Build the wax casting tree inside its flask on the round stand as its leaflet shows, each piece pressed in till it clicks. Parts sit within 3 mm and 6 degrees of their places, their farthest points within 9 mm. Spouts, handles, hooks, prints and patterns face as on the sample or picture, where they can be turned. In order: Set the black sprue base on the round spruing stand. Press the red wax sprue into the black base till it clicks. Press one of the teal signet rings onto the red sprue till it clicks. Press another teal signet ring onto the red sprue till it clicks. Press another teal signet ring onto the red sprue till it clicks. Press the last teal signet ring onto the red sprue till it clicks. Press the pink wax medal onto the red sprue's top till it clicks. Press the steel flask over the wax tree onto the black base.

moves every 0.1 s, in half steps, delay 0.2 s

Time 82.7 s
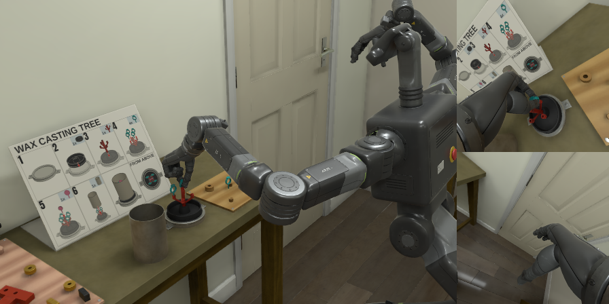C524 R628628724500600500422500562096t515488623i521606624m504606625r487607622l472604602e704633719 L465676587500600500581500441000t515459625i516446626m506456570r490460563l479461557e529648511

hold
L502500500t500497499i500503499
L502502500t500499500i500501500
Lt500501500i500499500
L500500500t500501500i500499500
Lt500502500i500498500
Lt500503500i500497500
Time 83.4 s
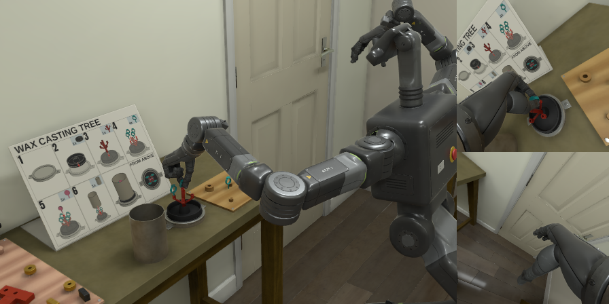C524 R628628724500600500422500562096t515488623i521606624m504606625r487607622l472604602e704633719 L465676587500600500581500441000t515460625i516445626m506456570r490460563l479461557e530648511

L502496500t500506500i499494500m500500501r500500501l500500501
L502492500t500508500i499493500m500500502r500500502l500500502
L502486502t500501500i500499500m500500502
L510472509t500504500i499496500m500500502r500500502
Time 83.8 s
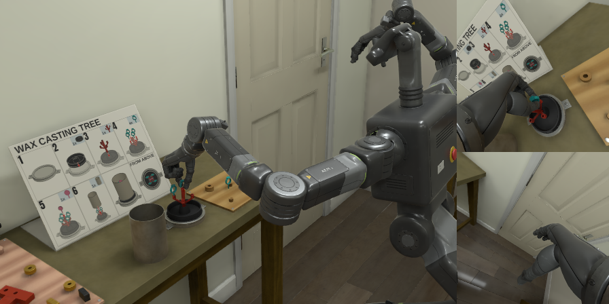C524 R628628724500600500422500562096t515488623i521606624m504606625r487607622l472604602e704633719 L465676587500600500581500441003t515466625i516440626m506456571r490460564l479461558e529648511

L522462521500504500500t500505500i499495500m500500502l500500501
L546466545500510500500e490486512
L568480566500516500500
L582496580500522500500
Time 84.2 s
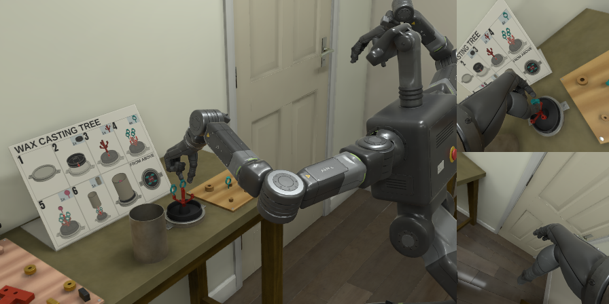C524 R628628724500600500422500562096t515488623i521606624m504606625r487607622l472604602e704633719 L469670591500600500579500439010t515471625i515436626m506456574r490460566l478461559e528647513

L585508583500526500500
L587518583500528500500
L587522583500528500500
L587526583500528498500
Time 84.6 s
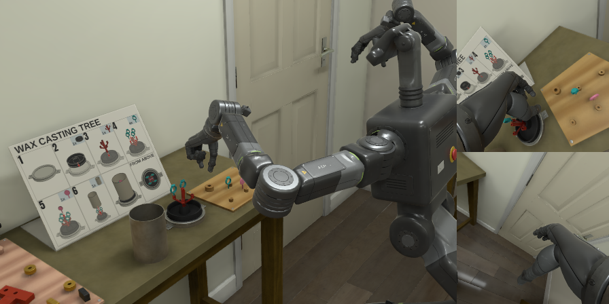C524 R628628724500600500422500562096t515488623i521606624m504606625r487607622l472604602e704633719 L485671607499600500569500427011t515472625i515435626m506456574r490460566l478461559e525646517

L585528583500530498500e475498543
L585528581500528500500
L585528581500526500500
L580528576502522500500
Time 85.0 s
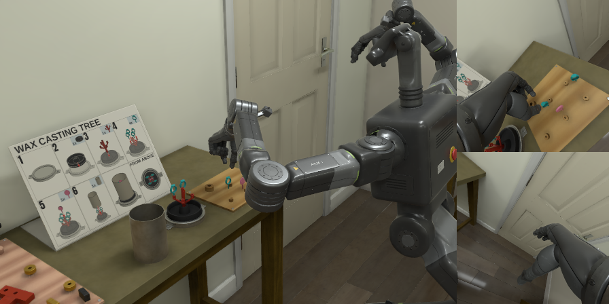C524 R628628724500600500422500562096t515488623i521606624m504606625r487607622l472604602e704633719 L502677623500600500553500415011t515472625i515435626m506456574r490460566l478461559e520646526

L570526569502518500500
L553518548502512500500
L531510529
L516504512500502498500
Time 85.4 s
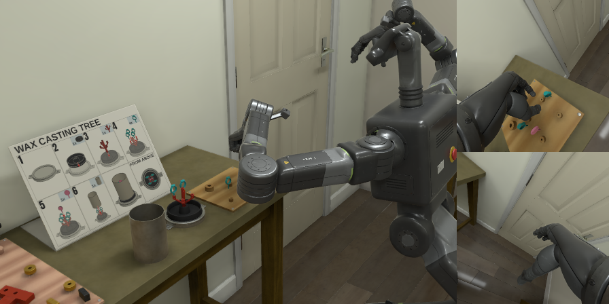C524 R628628724500600500422500562096t515488623i521606624m504606625r487607622l472604602e704633719 L516682637500600500542500409011t515472625i515435626m506456574r490460566l478461559e516647537

L509502505
L502500502
hold
L500498500
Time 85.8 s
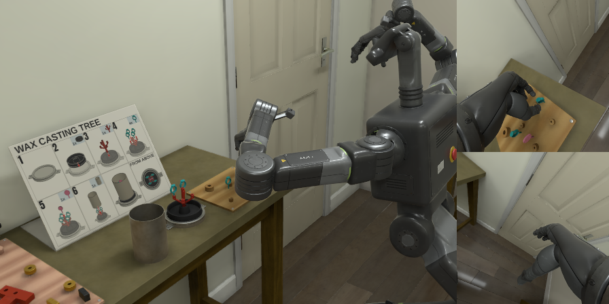C524 R628628724500600500422500562096t515488623i521606624m504606625r487607622l472604602e704633719 L518683639500600500541499409011t515472625i515435626m506456574r490460566l478461559e515648539

hold
hold
L498506502500502502500
L497514505
L497528505
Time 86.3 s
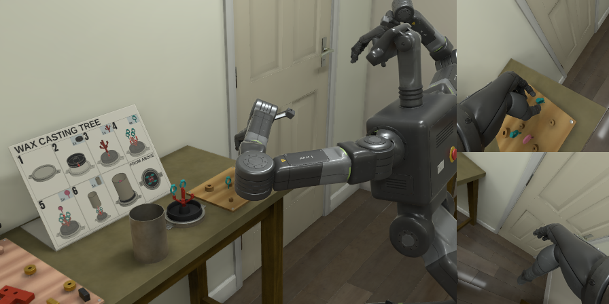C524 R628628724500600500422500562096t515488623i521606624m504606625r487607622l472604602e704633719 L518683639500600500541500409011t515472625i515435626m506456574r490460566l478461559e515648540

L498532502e500506500
L500532500
L502522498
L502512498
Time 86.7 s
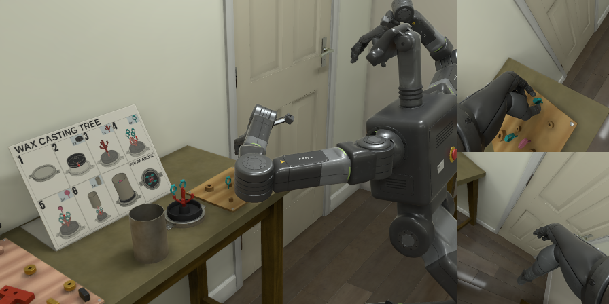C524 R628628724500600500422500562096t515488623i521606624m504606625r487607622l472604602e704633719 L517689640500600500541500409011t515472625i515435626m506456574r490460566l478461559e515649540

hold
hold
L500498498t500495500i500504500
Lt500493500i501506500
Lt500493500i501507500
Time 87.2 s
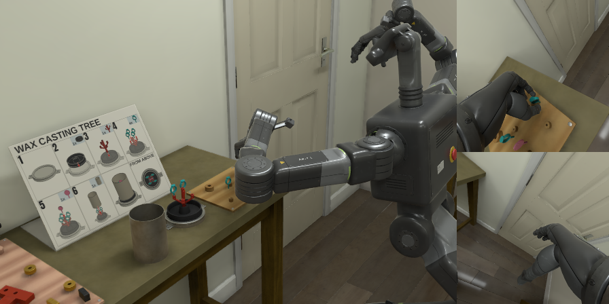C524 R628628724500600500422500562096t515488623i521606624m504606625r487607622l472604602e704633719 L518691640500600500541500409011t515472625i515435626m506456574r490460566l478461559e515650540

Lt500494500i501507500
Lt500494500i501507500
Lt500494499i501507499
Lt500496499i500504499
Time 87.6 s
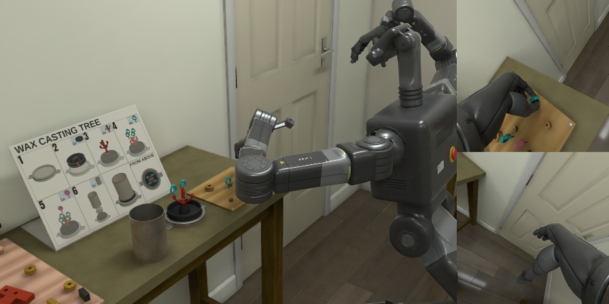C524 R628628724500600500422500562096t515488623i521606624m504606625r487607622l472604602e704633719 L517691640500600500541500409000t515463625i516443626m506456574r490460566l478461559e515650540

L500492498t500496499i500505499m500500499r500500499l501500499
L500482498m500500498r500500498l501500498
L500468498m500500497
L499460496r500500498
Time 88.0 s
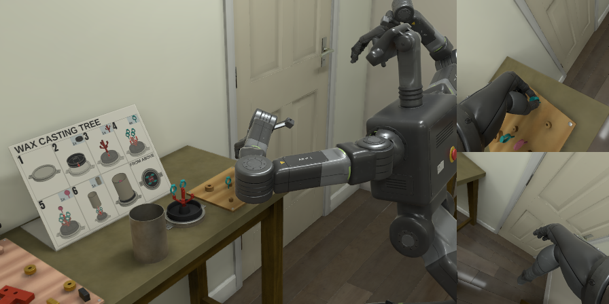C524 R628628724500600500422500562096t515488623i521606624m504606625r487607622l472604602e704633719 L517690640500600500541500409000t515460625i516447626m506456573r490460565l479461559e515650540

L497462492l500500499
L495470493m500500499
L497484492
hold
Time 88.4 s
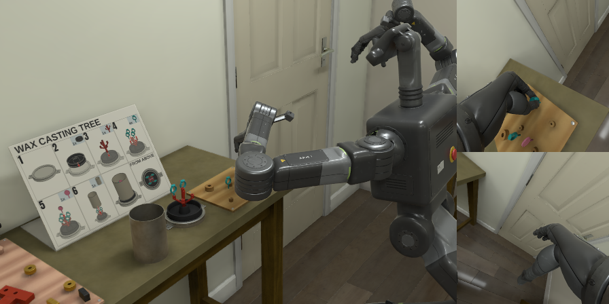C524 R628628724500600500422500562096t515488623i521606624m504606625r487607622l472604602e704633719 L517683639500600500541500409000t515461625i516447626m506456571r490460563l479461557e515647540

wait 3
L500498498
hold
hold
L492492489
L484482478500498500500
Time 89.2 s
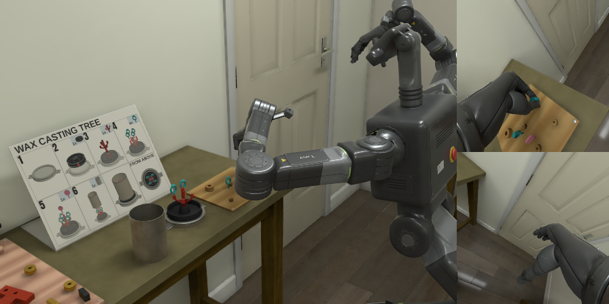C524 R628628724500600500422500562096t515488623i521606624m504606625r487607622l472604602e704633719 L517682639500600500541500409000t515461625i516447626m506456570r490460563l479461557e515647539

L469464461502494500500
L459450446502490500500
L448444432500486500500
L445444424498484500500
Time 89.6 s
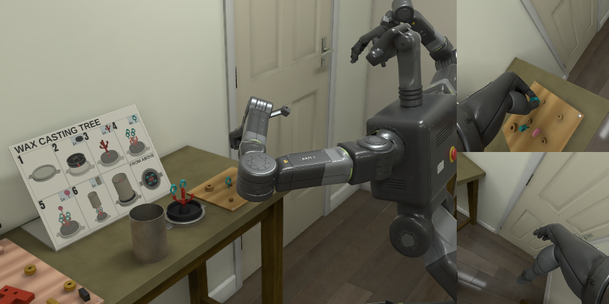C524 R628628724500600500422500562096t515488623i521606624m504606625r487607622l472604602e704633719 L511676632500600501544501410000t515461625i516447626m506456570r490460563l479461557e517646533

L438450421500482500500e527486445
L436458417500480502500
L433472416500478502500
L433482414498478500500
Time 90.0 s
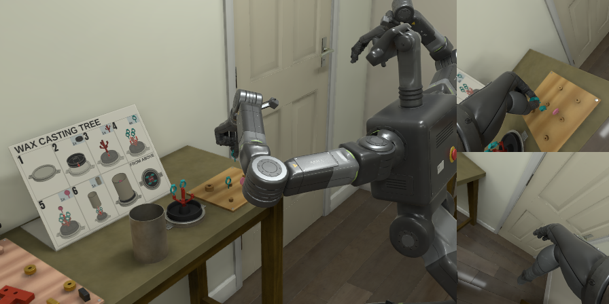C524 R628628724500600500422500562096t515488623i521606624m504606625r487607622l472604602e704633719 L500667618499600500554501416000t515461625i516448626m506456570r490460563l479461557e522644523

L431490414500478500500
L433496414500478500500
L433498414500478502500
L433498412498478502500
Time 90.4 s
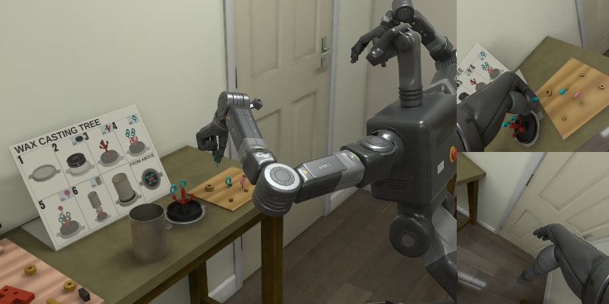C524 R628628724500600500422500562096t515488623i521606624m504606625r487607622l472604602e704633719 L487665601499600500566501425000t515461625i516448626m506456570r490460563l479461557e528645514

L431500414498480502500
L433506416498482500500
L439520423500484502500
L446530432500484502500
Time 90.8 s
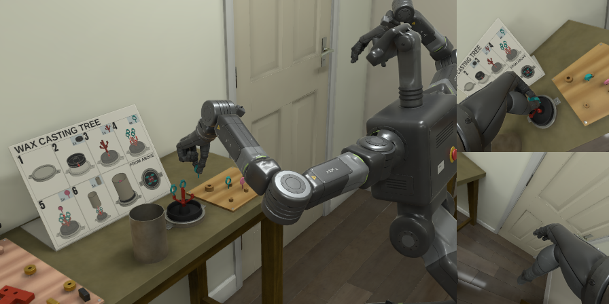C524 R628628724500600500422500562096t515488623i521606624m504606625r487607622l472604602e704633719 L473665584499600500575501434000t515461625i516448626m506456570r490460563l479461557e532646508

L466532455498488502500
L484524478498492500500
L495516497
L498510500500498500500
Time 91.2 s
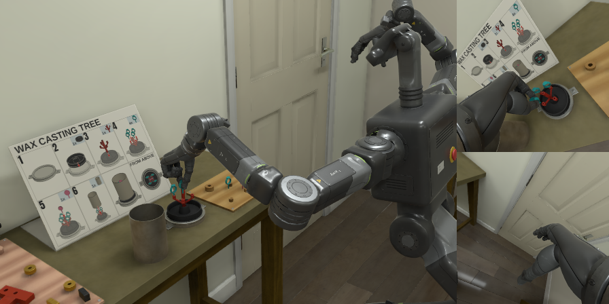C524 R628628723500600500422500562096t515488623i521606624m504606625r487607622l472604602e704633719 L466671574498600499581501441000t515461625i516448626m506456570r490460563l479461557e535648505

L500504500
L502502500
hold
hold
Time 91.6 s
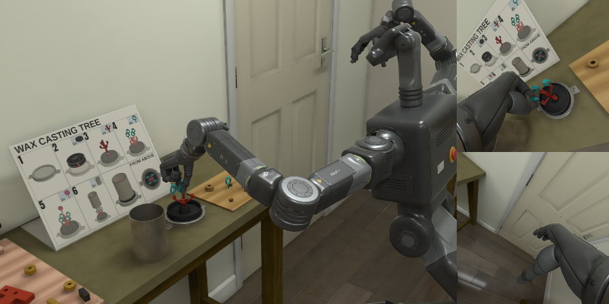C524 R628628724500600500422500562096t515488623i521606624m504606625r487607622l472604602e704633719 L465672574498600499581501442000t515461625i516448626m506456570r490460563l479461557e536648505

hold
hold
L500498500t502495499i501503499
hold
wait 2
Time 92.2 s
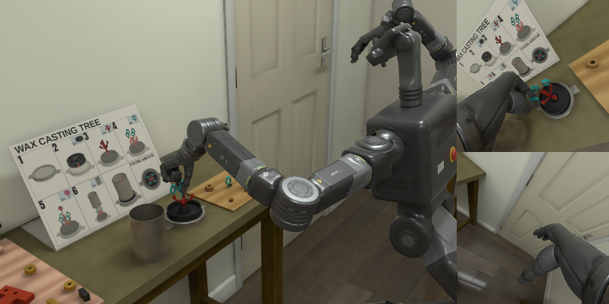C524 R628628724500600500422500562096t515488623i521606624m504606625r487607622l472604602e704633719 L465673574498600499581501442000t515460625i517447626m506456570r490460563l479461557e536648505

Lt500496499i500504499
hold
L500498502
L501498504
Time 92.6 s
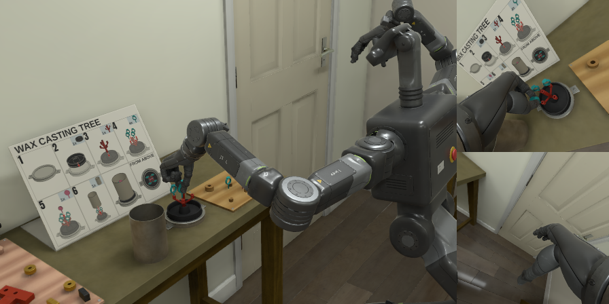C524 R628628724500600500422500562096t515488623i521606624m504606625r487607622l472604602e704633719 L465673574498600499581501442000t515460625i516447626m506456570r490460563l479461557e536648505

hold
hold
hold
L502500502498504500500
L502502502498506500500
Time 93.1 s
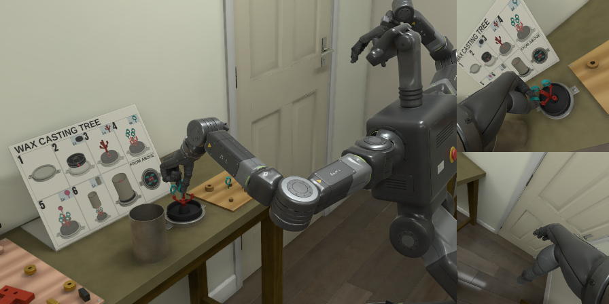C524 R628628724500600500422500562096t515488623i521606624m504606625r487607622l472604602e704633719 L465673575498600499581501442000t515460625i516447626m506456570r490460563l479461557e535648505

L502504502498508500500
L502504502498508500500
L502504502
L500506502
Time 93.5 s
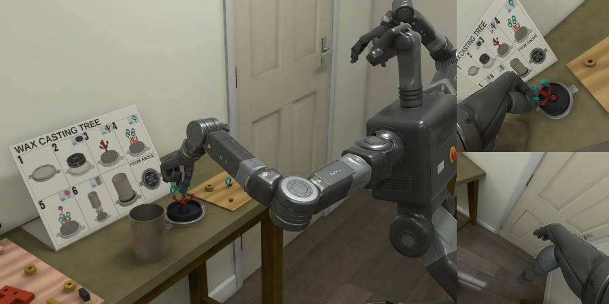C524 R628628724500600500422500562096t515488623i521606624m504606625r487607622l472604602e704633719 L466673575498600498578501438000t515460625i516447626m506456570r490460563l479461557e535648505

L500506502
L500508500
L500508500
L500510500
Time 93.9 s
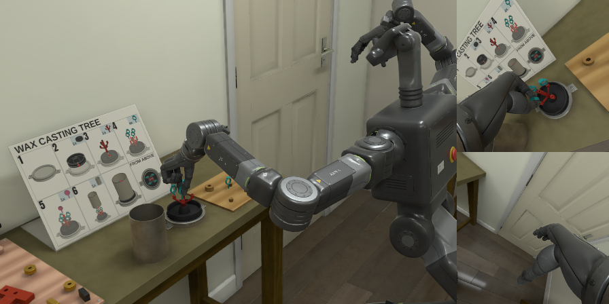C524 R628628724500600500422500562096t515488623i521606624m504606625r487607622l472604602e704633719 L466675575498600498578500437000t515460625i516447626m506456570r490460563l479461557e535648505

hold
hold
hold
Lt500498499i500502499
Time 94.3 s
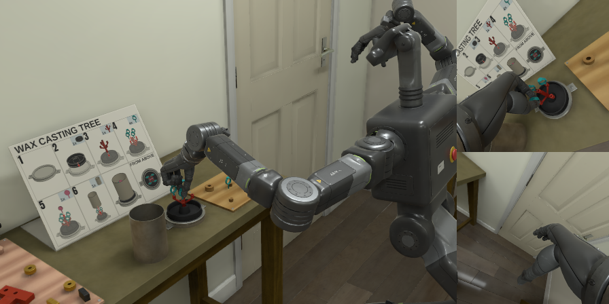C524 R628628723500600500422500562096t515488623i521606624m504606625r487607622l472604602e704633719 L465676575498600498578501437000t515460625i516447626m506456570r490460563l479461557e536648505

Lt501500500i500501500
L502500500502500498500t500501500i500499500
L502500498t500501500i499497501
L501498496504500497500t500501500i499496501
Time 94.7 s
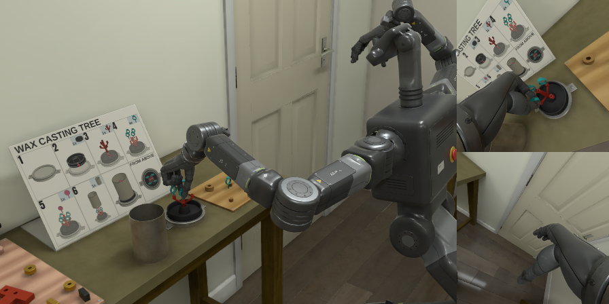C524 R628628724500600500422500562096t515488623i521606624m504606625r487607622l472604602e704633719 L466676575498600498578500437000t515463625i516448626m506456570r490460563l479461557e536648505

L501494496504500497500t500502499i499495500
L502478498t500507500i499489499m500500502r500500501l500500501
L502460500t500507500i499489498m500500503r500500502l500500502
L506454497t500504499i499493498m500500503
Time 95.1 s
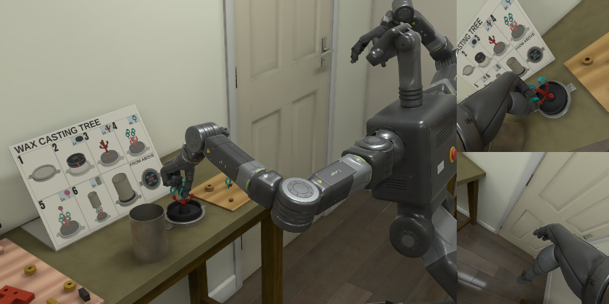C524 R628628723500600500422500562096t515488623i521606624m504606625r487607622l472604602e704633719 L466675574500600500578500437001t515466625i516443627m506456571r490460563l479461557e536648504

L513464492r500500502
L516476489i500500501m500500501l500500501
L514486489
L509492492i500501500
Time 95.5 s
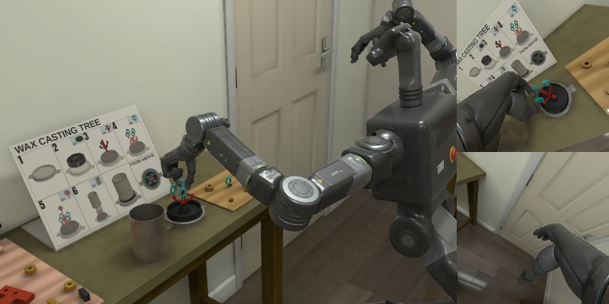C524 R628628724500600500422500562096t515488623i521606624m504606625r487607622l472604602e704633719 L468668573500600500578500437008t515469624i515436625m506456574r490460566l479461559e536647504

L505496495
hold
hold
L500498502
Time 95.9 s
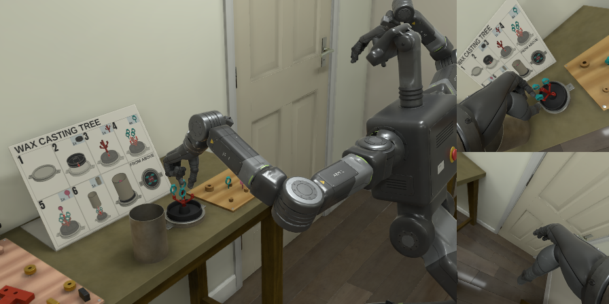C524 R628628723500600500422500562096t515488623i521606624m504606625r487607622l472604602e704633719 L469667572500600500578500437008t515469624i515437625m506456574r490460566l479461559e537647503

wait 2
L500506500
L500514500
L500518500
L500514500
L500512500
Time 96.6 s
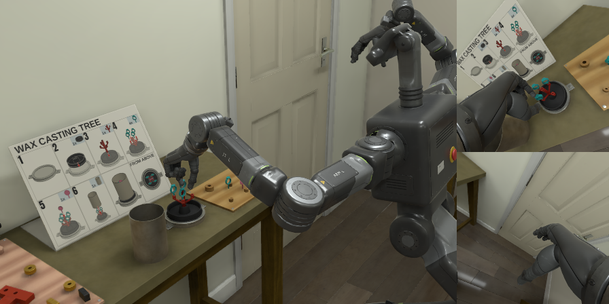C524 R628628724500600500422500562096t515488623i521606624m504606625r487607622l472604602e704633719 L469669572500600500578500437008t515469624i515437625m506456574r490460566l479461559e537648503

L500514500
L500520498
L498524498
L497528496i499497501
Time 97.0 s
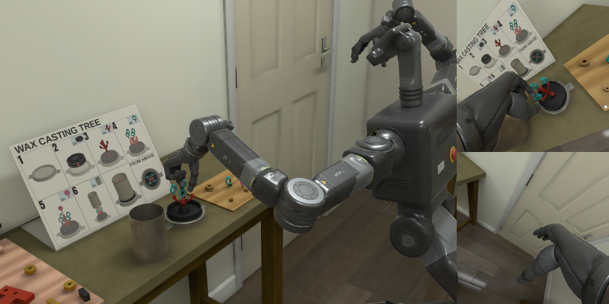C524 R628628724500600500422500562096t515488623i521606624m504606625r487607622l472604602e704633719 L469670572499600501578502437007t515469624i515438625m506456574r490460566l479461559e538648502

L495532495
Li499495502
Li499494503
Li498493503
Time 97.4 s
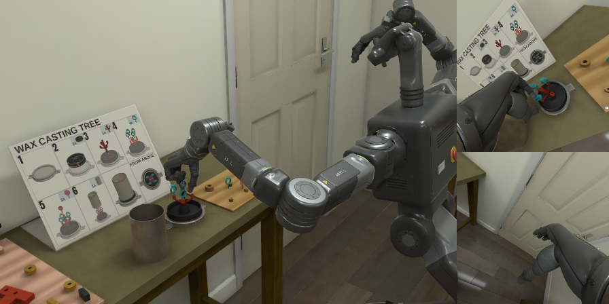C524 R629628724500600500422500562096t515488623i521606624m504606625r487607622l472604602e704633719 L468671573497600502578503437006t515469624i516441624m506456574r490460566l479461559e538648502

Li498492503
Li498490502
L499524496
L502510498i498489502
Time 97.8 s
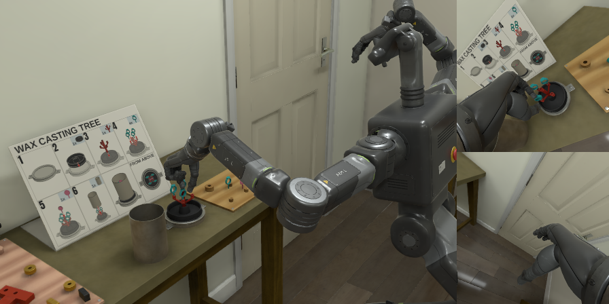C524 R629628724500600500422500562096t515488623i521606624m504606625r487607622l472604602e704633719 L468671573497600502578504437006t515469624i516441625m506456574r490460566l479461559e538648502

L502500498i498489503
L500494498
L496492503
L488494510i499496500
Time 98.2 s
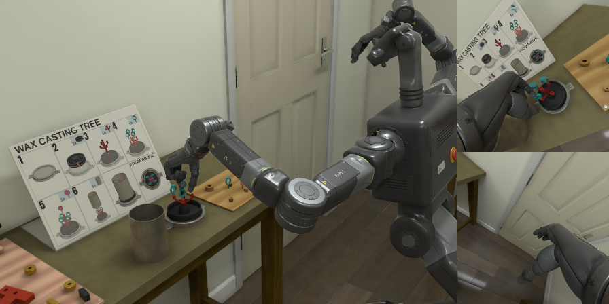C524 R628628723500600500422500562096t515488623i521606624m504606625r487607622l472604602e703633719 L469670572499600501578501437010t515469624i515433627m506456574r490460566l479461559e538648502

L484500515i501505498
L484508515i501506498
L488518510i501505499
L495528505
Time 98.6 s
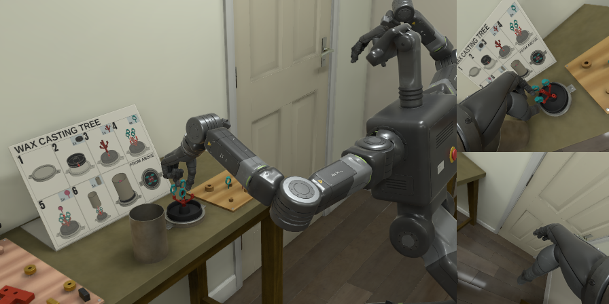C524 R628628724500600500422500562096t515488623i521606624m504606625r487607622l472604602e704633719 L466670574500600500578500437009t515470624i515435626m506456574r490460566l479461559e535648505

L500532500
L502524500
L500512500
hold
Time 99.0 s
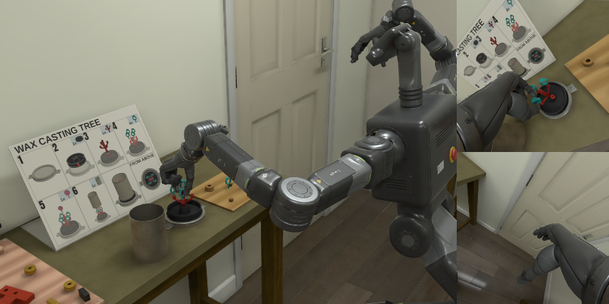C524 R628628723500600500422500562096t515488623i521606624m504606625r487607622l472604602e704633719 L466675575500600500578500437008t515470624i515437626m506456574r490460566l479461559e536648504

hold
hold
Lt500497501i500505500
hold
Lt500496500i500506500
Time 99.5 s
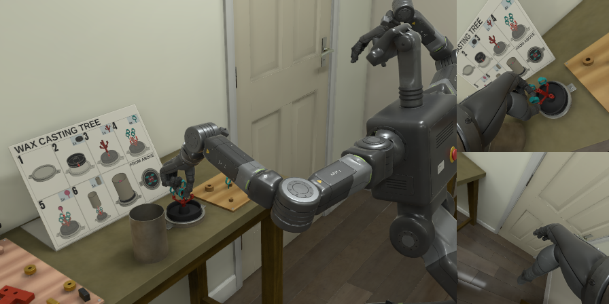C524 R628628723500600500422500562096t515488623i521606624m504606625r487607622l472604602e704633719 L465676575500600500578500437007t515469624i516438626m506456574r490460566l479461559e536648504

Lt500494500i501506500
Lt500494500i501506500
Lt500495500i501506500
Lt500494499
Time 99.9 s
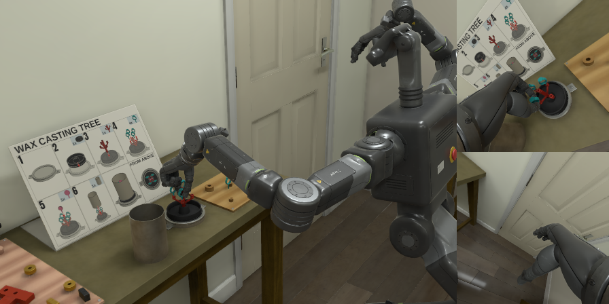C524 R628628724500600500422500562096t515488623i521606624m504606625r487607622l472604602e704633719 L465676575500600500578500437000t515463625i516446626m506456574r490460566l479461559e536648504

Lt500497499i500504499
Lm500500498r500500498l500500499
Lt501497499i501505499m500500497l500500498
Lr500500498
